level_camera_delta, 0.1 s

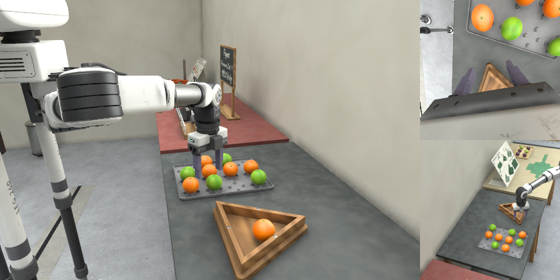R -10 399 771, 0 100 -1, 75 0 66, 69. Base. Camera 1325, -1 37 93, 100 2 0

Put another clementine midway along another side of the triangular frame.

R468503542500500500500
